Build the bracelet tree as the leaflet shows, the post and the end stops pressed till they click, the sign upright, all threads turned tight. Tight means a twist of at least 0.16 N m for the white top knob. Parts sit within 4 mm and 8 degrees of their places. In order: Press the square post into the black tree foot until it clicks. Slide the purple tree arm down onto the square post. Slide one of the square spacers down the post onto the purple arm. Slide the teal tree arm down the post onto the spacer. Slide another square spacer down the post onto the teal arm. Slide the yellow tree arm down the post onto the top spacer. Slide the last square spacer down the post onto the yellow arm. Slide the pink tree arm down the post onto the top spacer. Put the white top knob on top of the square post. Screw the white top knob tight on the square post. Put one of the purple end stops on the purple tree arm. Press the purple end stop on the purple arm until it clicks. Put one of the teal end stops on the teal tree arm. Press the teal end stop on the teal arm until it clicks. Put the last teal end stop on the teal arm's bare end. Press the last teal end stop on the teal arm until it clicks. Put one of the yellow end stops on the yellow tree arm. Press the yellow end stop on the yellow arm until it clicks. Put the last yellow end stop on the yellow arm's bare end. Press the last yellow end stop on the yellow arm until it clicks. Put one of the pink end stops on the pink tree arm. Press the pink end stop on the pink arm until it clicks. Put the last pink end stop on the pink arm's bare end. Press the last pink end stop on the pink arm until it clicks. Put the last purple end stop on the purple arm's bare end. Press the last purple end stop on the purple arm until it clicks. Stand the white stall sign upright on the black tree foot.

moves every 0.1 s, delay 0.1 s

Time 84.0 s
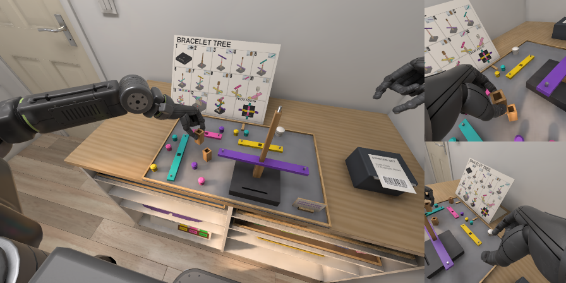C547 R586543321451587491482500598020t513516605i513562605m505536562r491534556l482533550e625526231 L491583341537589473440501420008t513474605i513445605m505462553r492465548l482466543e393548299

L544439477
L546441475500500500500
L547442473499494499500e537466523
L546443473499488498500e539461519
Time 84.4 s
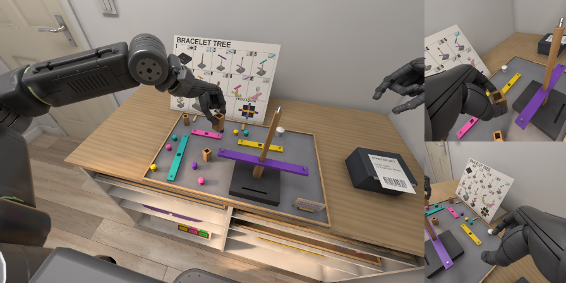C547 R586543321451587491482500598020t513516605i513562605m505536562r491534556l482533550e625525231 L505563334534590472436500423008t513474605i513445605m505462553r492465547l482465543e402540307

L546443473499483497500
L545444473499480497500
L543446474499477496500
L538454477499478496500e545453501
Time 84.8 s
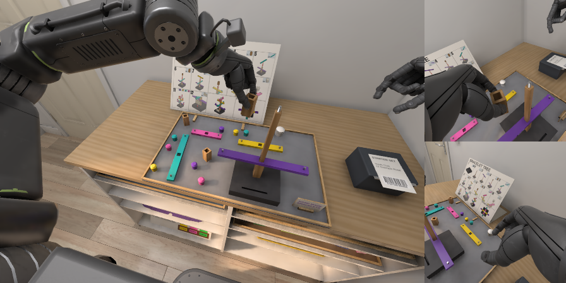C547 R586543321451587491482500598020t513516605i513562605m505536562r491534556l482533550e625525231 L521544325541589478452500412008t513474605i513445605m505462553r492465547l482465543e416526313

L531465481499480497500e537454494
L522480486500485498500e527464492
L514495491500490499500e517478494
L507503494
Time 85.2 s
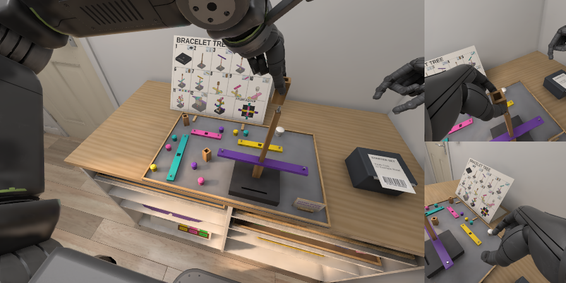C547 R586543321451587491482500598020t513516605i513562605m505536562r491534556l482533550e625525231 L532534320547587487472501404008t513474605i513445605m505462553r492465547l482465543e429511312

L502505497
L500502499500500499500
L499501499
Lt502488496r499499499
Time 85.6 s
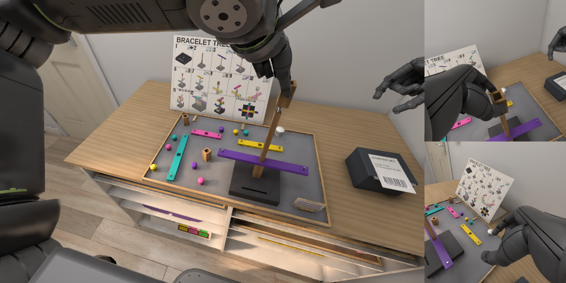C547 R586543321451587491482500598020t513516605i513562605m505536562r491534556l482533550e625525231 L533535319548587488474501403008t513474605i513445605m505462553r492465547l482465543e431509312

hold
hold
hold
L498499500
